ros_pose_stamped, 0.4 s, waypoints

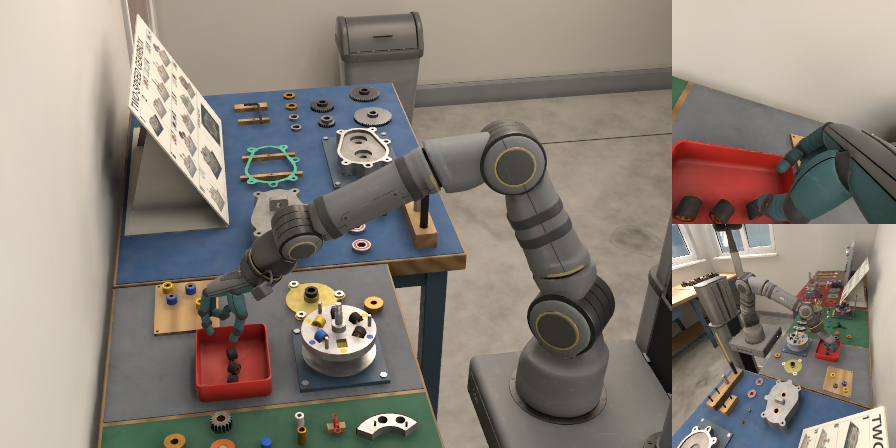R 570 -91 53, 12 19 -97, 83 -56 0, 16, tips 13 20 104, 13 60 105, 5 37 62. Base. Camera 547 993 979, -12 -82 -56, -99 15 -1
pose: {position: {x: 0.5704, y: -0.0905, z: 0.0532}, orientation: {x: -0.877, y: -0.467, z: -0.100, w: 0.054}}
gripper: {position: 0.0161}
thumb: {thumb_x: 0.0130, thumb_y: 0.0195, thumb_z: 0.1045}
index: {index_x: 0.0129, index_y: 0.0598, index_z: 0.1052}
middle: {middle_x: 0.0052, middle_y: 0.0366, middle_z: 0.0620}
base: {forward: 0.0000, left: 0.0000, turn_left: 0.000}

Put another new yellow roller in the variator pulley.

pose: {position: {x: 0.5811, y: -0.1727, z: 0.0524}, orientation: {x: -0.938, y: -0.235, z: -0.247, w: 0.060}}
gripper: {position: 0.0163}
thumb: {thumb_x: 0.0132, thumb_y: 0.0197, thumb_z: 0.1045}
index: {index_x: 0.0129, index_y: 0.0590, index_z: 0.1052}
middle: {middle_x: 0.0054, middle_y: 0.0365, middle_z: 0.0623}
base: {forward: -0.0001, left: 0.0001, turn_left: 0.000}
